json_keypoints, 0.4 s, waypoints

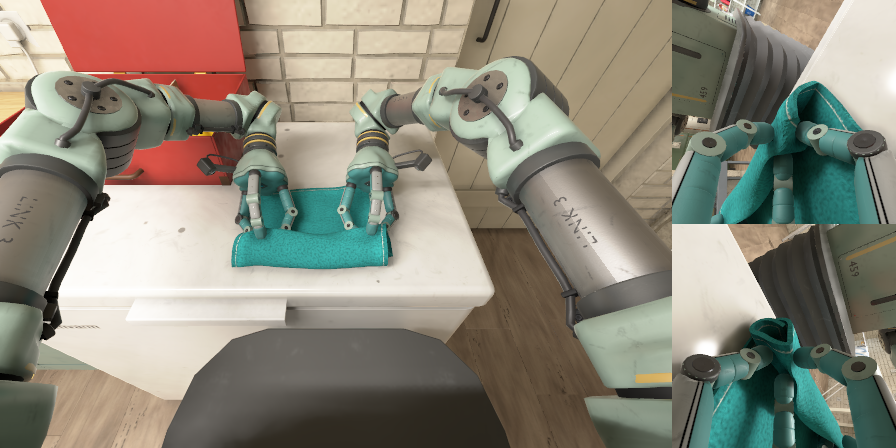R 414 -55 36, -93 7 -37, -16 82 56, 21, tips 0 -20 145, 15 9 145, -15 9 145. L 407 119 36, -92 -13 -37, 10 83 -55, 22, tips 0 20 146, 16 -9 145, -16 -10 145. Base. Head 0 48. Camera 106 1 400, 66 0 -75, 0 -100 0
{"right": {"points": [525.6, -63.8, 80.3, 417.6, -71.8, 24.7, 411.2, -38.3, 47.5], "thumb": [0.0, -20.1, 145.4], "index": [15.3, 9.2, 145.0], "middle": [-15.3, 8.7, 144.8]}, "left": {"points": [517.7, 134.2, 79.5, 409.2, 136.2, 24.1, 405.0, 101.2, 47.1], "thumb": [0.0, 20.3, 145.6], "index": [15.7, -9.5, 145.2], "middle": [-15.6, -9.9, 145.0]}, "base": [0.0, 0.0, 0.000], "head": [0.001, 0.839]}

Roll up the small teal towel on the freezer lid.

{"right": {"points": [526.5, -63.5, 86.1, 420.4, -75.9, 25.2, 411.8, -32.0, 54.9], "thumb": [0.0, -25.2, 146.5], "index": [21.6, 12.4, 146.6], "middle": [-21.6, 12.1, 146.4]}, "left": {"points": [519.4, 134.6, 85.3, 412.5, 141.1, 24.8, 406.7, 96.2, 54.4], "thumb": [0.0, 24.4, 147.1], "index": [22.4, -12.8, 146.5], "middle": [-21.7, -12.7, 146.6]}, "base": [0.0, -0.1, 0.000]}
